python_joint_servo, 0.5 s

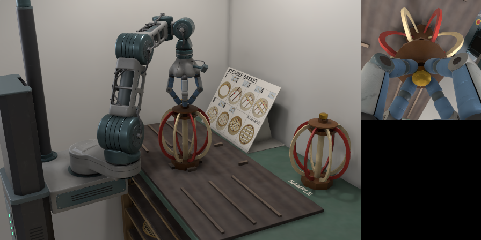R joints 70 -108 18 73 77 90 170, 430 -3 274, -1 0 -100, -87 49 0, 22, tips 0 -20 157, 21 0 157, 0 22 157, -20 0 157. Torso joints 570. Base. Camera -318 -1316 753, 46 82 -35, 87 -49 -2
arm.servo_j([1.217, -1.883, 0.306, 1.271, 1.352, 1.572, 2.967])
arm.gripper.move(0.022)
arm.move_thumb(0.000, -0.020, 0.157)
arm.move_index(0.021, 0.000, 0.157)
arm.move_middle(0.000, 0.022, 0.157)
arm.move_ring(-0.020, 0.000, 0.157)
torso.move(0.570)
base.move(0.000, 0.000, 0.000)

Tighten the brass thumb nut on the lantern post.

arm.servo_j([1.212, -1.879, 0.301, 1.276, 1.350, 1.571, 2.969])
arm.gripper.move(0.036)
arm.move_thumb(0.000, -0.027, 0.157)
arm.move_index(0.028, 0.000, 0.158)
arm.move_middle(0.000, 0.028, 0.157)
arm.move_ring(-0.028, 0.000, 0.158)
